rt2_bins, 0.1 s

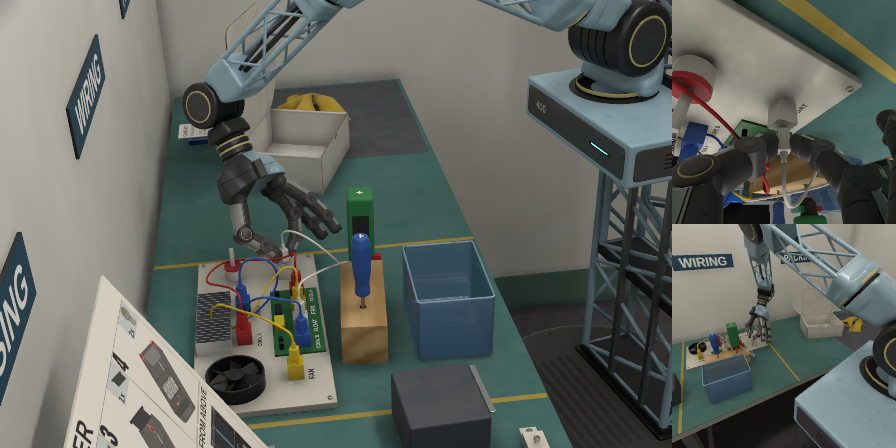R 719 36 68, -23 54 -81, -95 -32 6, 5, tips 0 -16 174, 30 96 176, 0 13 177, -30 95 176. Base. Camera 1009 1405 893, -24 -84 -49, -95 30 -5

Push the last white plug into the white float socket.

0 128 128 128 128 128 128 255 128 128 128 128 128 128 128 128 128 128 128 128 128 128 128
